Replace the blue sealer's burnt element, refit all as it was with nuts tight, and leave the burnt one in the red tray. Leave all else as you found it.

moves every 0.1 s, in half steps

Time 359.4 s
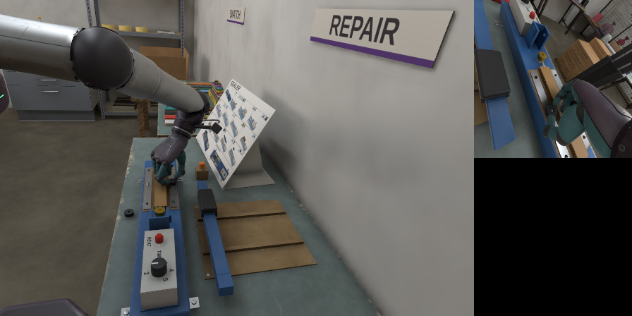C527 R466612419500600500442500418010t517528606i518564608m506543572r490540564l479539558e448523372

R500500500500552500500t500503499m500500497r500500497
R500500500500586500500l500500498e495534469
R502502498500608500500t501504498i501494498m500500497r500501497l500501498
R500502498500614500500t501504498
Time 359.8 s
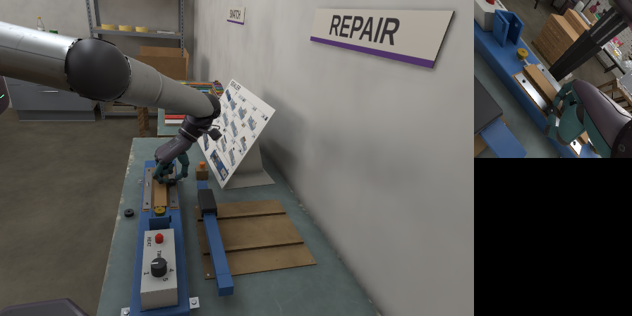C527 R467612419500600500412500453009t517529606i518563607m506543568r490541561l479540555e448527368

R502500498500616500500
R500502502500616500500t502505497i501492497m500501498r500501498l500500498
R500502500500616500500
R500502498500600500500t503507497i501491497m500500497r500501497l500501498
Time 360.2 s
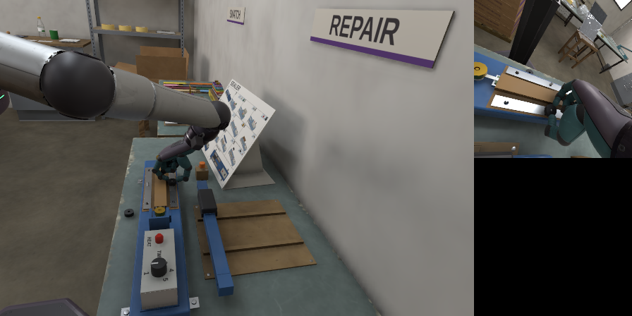C527 R467612420500600499401500517009t516529606i518563607m506544566r490542559l478541553e446531356

R499500496500566500500
Rt503507497m500501497r500501498l500501498
hold
hold
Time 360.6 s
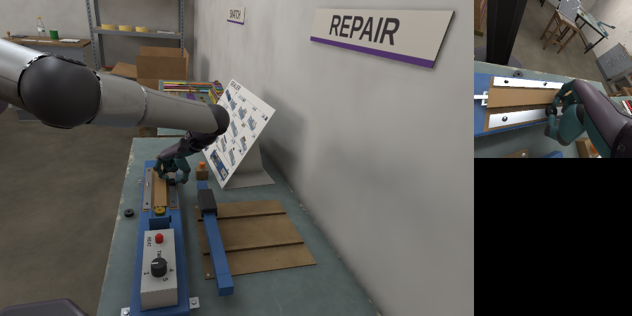C527 R467612419499600499407500536010t516529607i518563608m506545563r490543557l478542551e444532348

hold
Rt502504498i501495498
Rt500501500i500499500
Rt500498500i500502500
Rt499495501i499504500
Rt499492501i499508500m500499502r500499502l500499501
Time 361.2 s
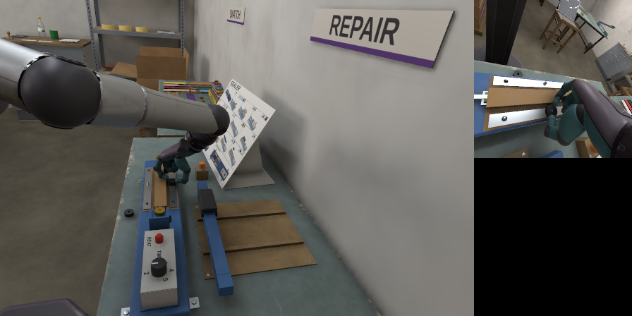C527 R467613420500600500407500537013t516528607i518565608m506545563r490543557l478542551e443532348

Rt500495500m500499506l500499504
Rt501498499i499504500r500498506l500499503
Rm500500506r500500504l501499505
R498486498m500500506r500499503
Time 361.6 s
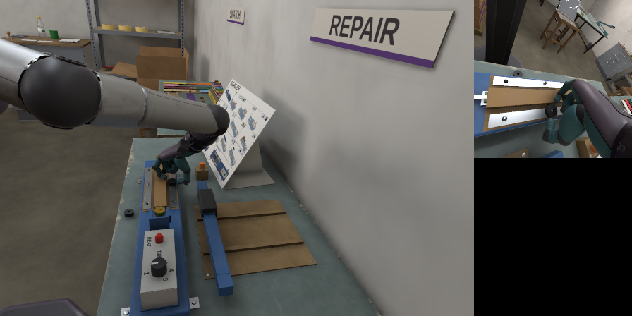C527 R467613420500600500407500537020t516523607i517571608m506544569r490541562l478540555e443532348

R498458498t501500500r500500502l500500503
R493436495502486500500l500500502
R478436486502460500500r500500502
R465452478500426500500r500500502
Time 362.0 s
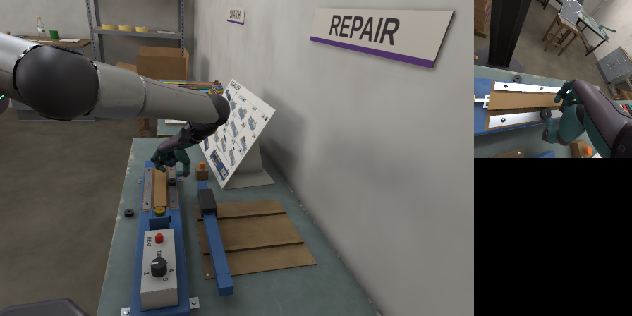C527 R467606419500600500406500534020t517523607i517571608m506544574r490541563l478540558e444527347

R454474470500398500500l500499501e513474534
R449488465500382500500r500500502e512474536
R445498463500374500500e511466534
R444502461498372500500e512444538
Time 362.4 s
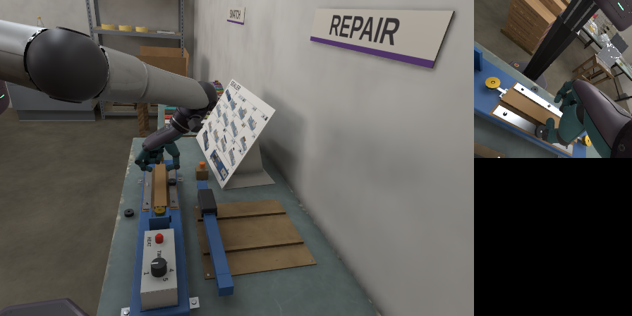C527 R459602414500600501405500469020t517523607i517571608m506544574r490541566l478539559e446522351

R444506461498370500500l501500500e509442532
R446510459498372502500
R446512459498372502500
R450516459498372502500
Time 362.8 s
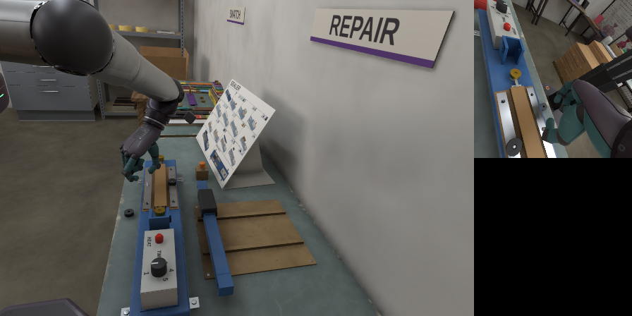C527 R450603407500600500452500412020t517523607i517571608m506544574r490541566l479539559e447513356

R453522464498372502500
R460530469500388502500e499478506
R467540477500422500500e501498506
R477554482500458500500e502526502
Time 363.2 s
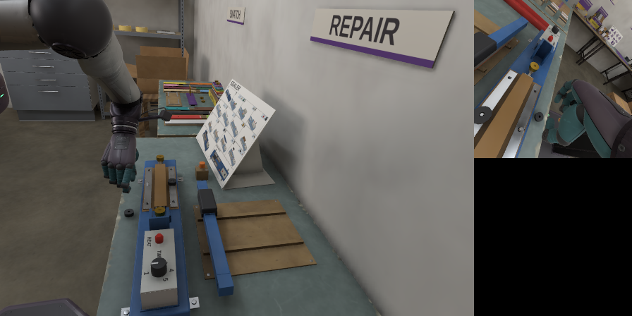C527 R443608402500600500516500401020t517523607i517571608m506544574r490541566l479539559e447508357

R485566490
R493564495
R496540497500500500500
hold
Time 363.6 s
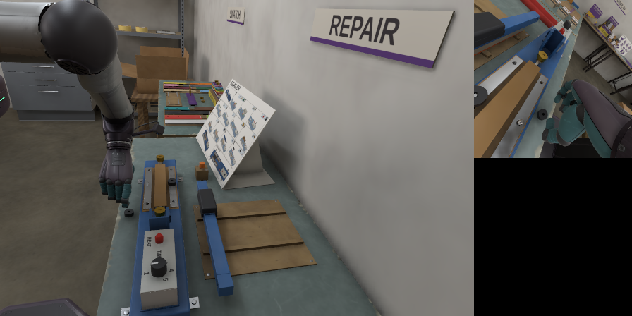C527 R441617400500600499523499403020t517523607i517571608m506544574r490541566l479539559e447514359

hold
hold
R498522498
R498544498502500498500
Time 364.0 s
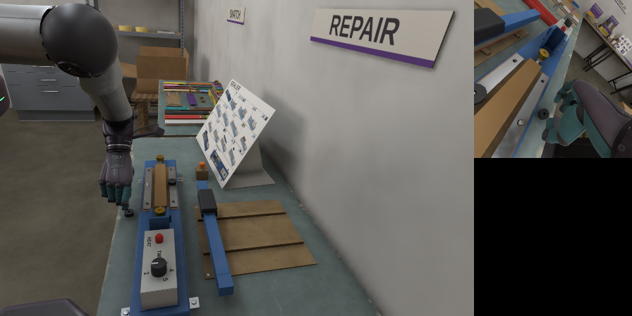C527 R441620400500600499523499403020t517523607i517571608m506544574r490541566l479539559e447515359

R498558498
R498554500
R498536500
hold
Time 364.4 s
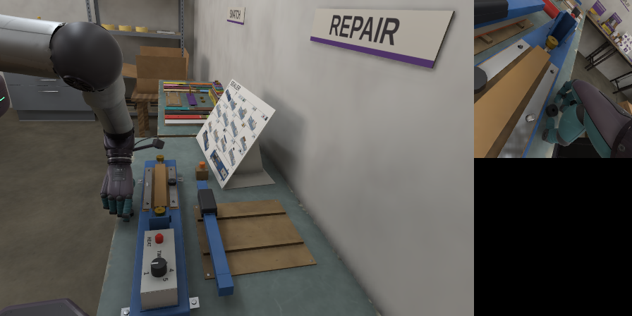C527 R441629400500600500523500403020t517523607i517571608m506544574r490541566l479539559e448521361

R498504498
hold
hold
Rt501505500i501495500
hold
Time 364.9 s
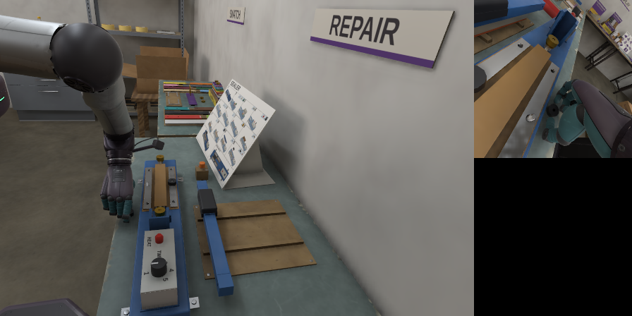C527 R441629400500600500523500403017t517525607i517569608m506544574r490541566l479539559e448521361

Ri500495500
Ri500495500
Rt500501500i500495500
Rt500502500i501495500
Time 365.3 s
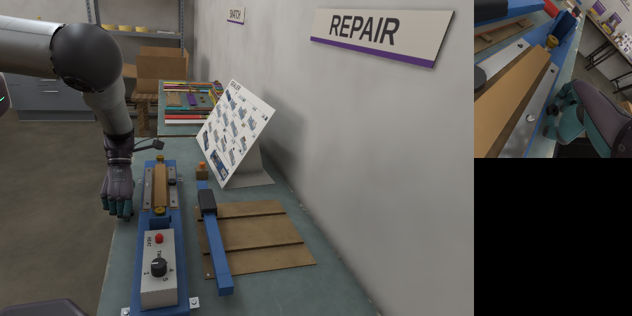C527 R441629400500600500523500403011t518527607i518564608m506544574r490541566l479539559e448521361

Rt499499499i500499499
Rt500502498i501498498m500500499r500500499
Rt500504498i501496497m500500497r500500497l500500497
Rt501506498i501495498
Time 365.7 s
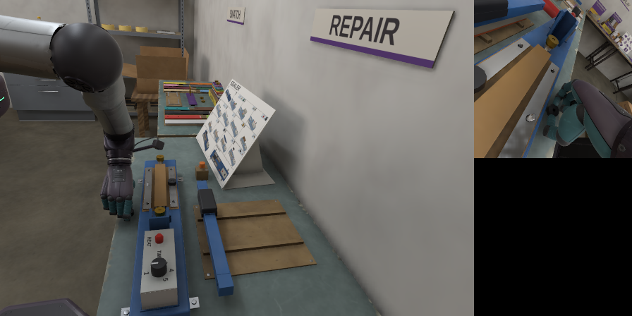C527 R441629400500600500523500403010t518529606i518563607m506544572r491541565l479539558e448521361

R498494498i501493498m500500497r500500497l501500497
R498488498t500505498m500500497r499500497l501501498
R498478498m500500497l501501498
R498470498m500500497r500500497l500500498
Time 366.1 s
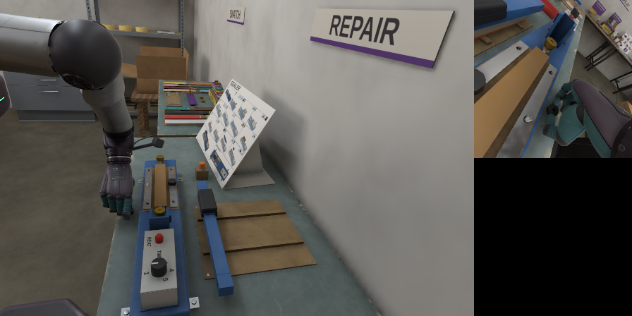C527 R441627400500600500523500403009t518529606i518563608m506544569r490541562l479540555e448520361

R500460498i501492496m500500497l500500498e500476488
R500450498m500500497r500501497l500500498
R498454500
Rm500500497r500501497l500501498
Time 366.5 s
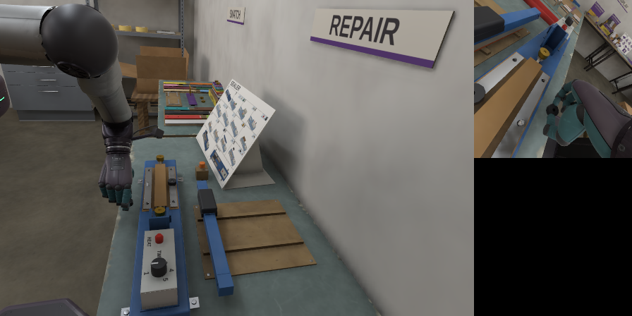C527 R441619400500600500523500403009t518529606i518563608m506544565r490541558l479540553e447515359

R498486500
hold
Rm500501499r499501499l500501499
R498500498
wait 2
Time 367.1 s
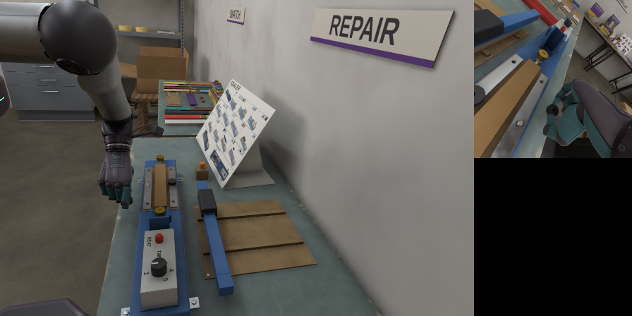C527 R441619400500600500523500403010t518529606i518563608m506545562r490542556l478542551e447514358

hold
R498500498
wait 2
R498456500
R500416502500494500500e492442485
R505406509500470500500e490430484
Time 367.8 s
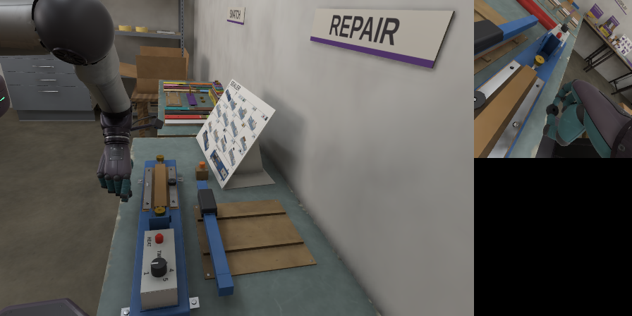C527 R441613400500600500523500403010t518529606i518563608m506545562r490542556l478542551e447510357

R510430514500440500500
R515462521500408500500
R517480521500388500500
R517490523498376500500e485440490
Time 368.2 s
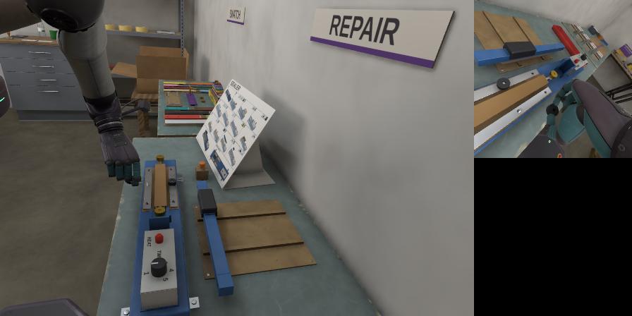C527 R444604403500600500569500428010t518529606i518563608m506545562r490542556l478542551e445499357

R516496525500372500500e479442476
R518498527500372500500e475442464
R518498527500372500500e469438454
R518498527500372498500e464440448
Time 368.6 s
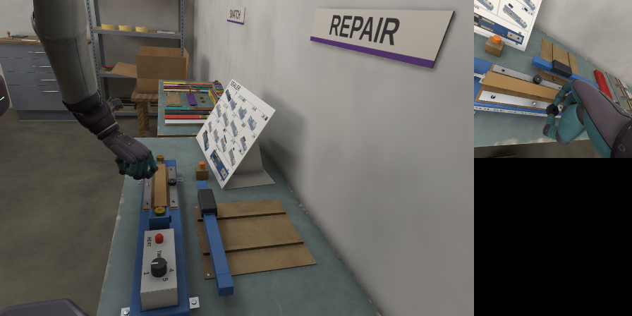C527 R447604408500600500600500494010t518529606i518563608m506545562r490542556l478542551e441489352

R518500527502370498500e461446443
R516502525502370500500e461456441
R517504523502374500500e466470446
R513508518500398500500e479492456
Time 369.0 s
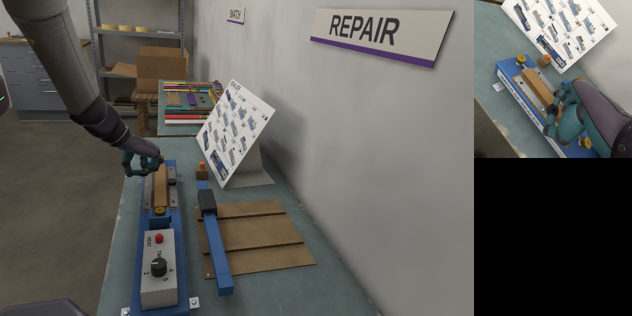C527 R450604413500600500578500563010t518529606i518563608m506545562r490542556l478542551e435481344

R514516516500426500500e494512473
R508526511502458500500e507532483
R505534507e514540490
R500528502e511534492
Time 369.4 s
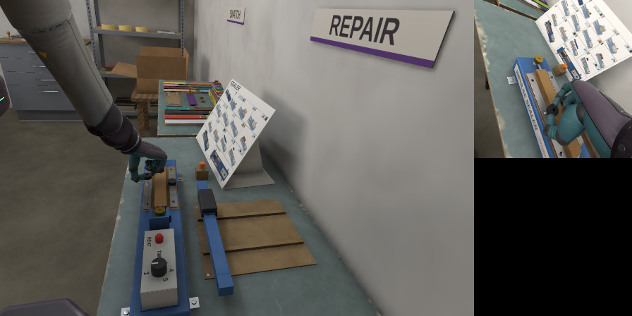C527 R452609415500600500559500580010t518529606i518563608m506545562r490542556l478542551e435484341

Re507520497
hold
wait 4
R500498500
hold
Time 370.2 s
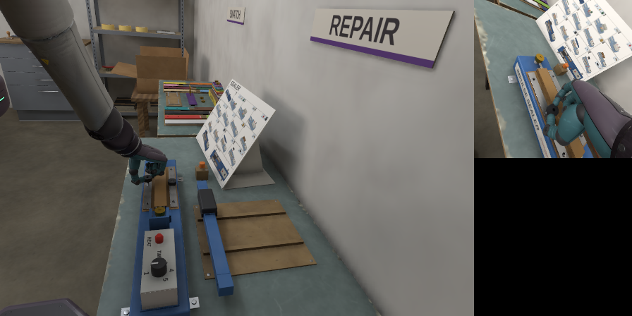C527 R452610415500600500560500580010t518529606i518563608m506545562r490542556l478542551e436486340

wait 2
R498500500
R498502500
R498504500
R498504498
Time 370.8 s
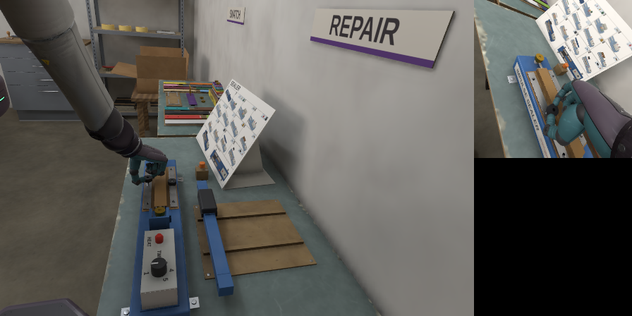C527 R452610415500600500560500580010t518529606i518563608m506545562r490542556l478542551e436486340

R500502498
R500500500
R500500502t499504499r500501499
R497500504
